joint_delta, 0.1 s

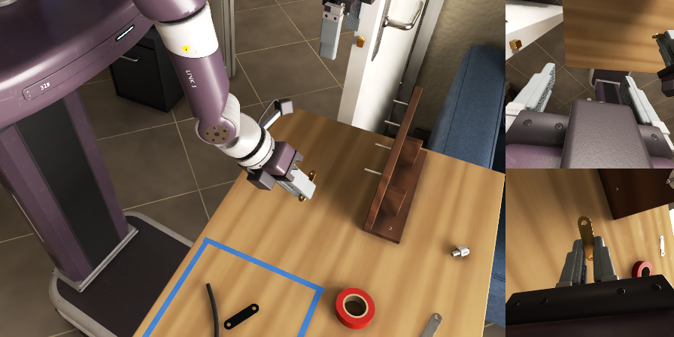R joints -34 51 36 81 2 -28 122, 492 96 80, 54 34 -77, 84 -11 54, 15. L joints 15 26 14 100 0 40 -15, 446 293 269, 0 0 -100, 0 -100 0, 94. Torso joints 836. Base. Camera 674 -374 702, -34 56 -75, 85 53 1

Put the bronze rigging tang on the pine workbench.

R513533427458512734472485 L500500500500500500500500 B500500500
